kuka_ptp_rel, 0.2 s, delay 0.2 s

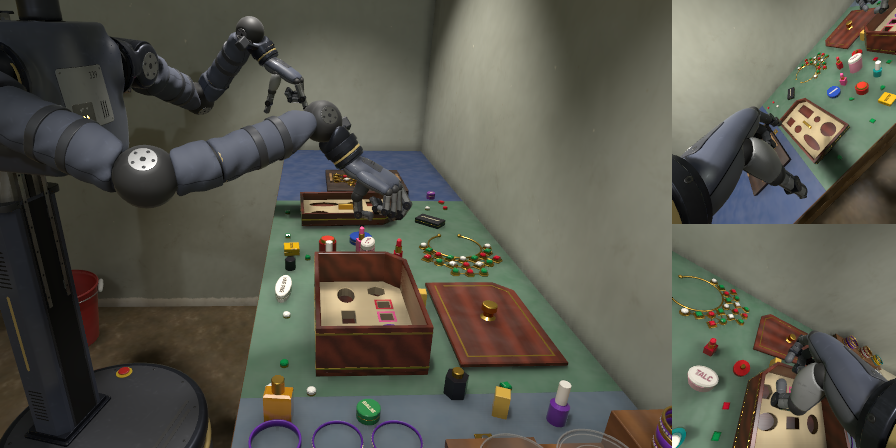R joints 67 2 -58 60 25 -75 48, 710 12 935, 5 1 -100, 100 0 5, 16, tips 17 25 106, 17 68 108, 6 44 74, -10 40 66, -21 39 60. L joints -5 66 38 129 72 -96 23, 397 414 1063, 0 0 -100, -100 0 0, 71, tips 15 12 123, 16 -105 124, 6 -44 76, -10 -40 73, -22 -38 68. Torso joints 685. Base. Camera 803 -834 1290, -19 90 -39, 98 22 2

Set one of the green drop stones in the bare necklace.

R: PTP_REL {A1 0.01, A2 -0.03, A3 0.00, A4 -0.09, A5 0.01, A6 0.04, A7 -0.03}
R: GRIP(15.7)
L: PTP_REL {A1 0.35, A2 0.63, A3 -1.60, A4 0.01, A5 -0.25, A6 1.08, A7 0.69}
L: GRIP(56.4)
L: SET_thumb({thumb_x 0.1, thumb_y -12.0, thumb_z 1.0})
L: SET_index({index_x 0.0, index_y 10.9, index_z 1.0})
L: SET_ring({ring_x -0.1, ring_y 0.0, ring_z -1.9})
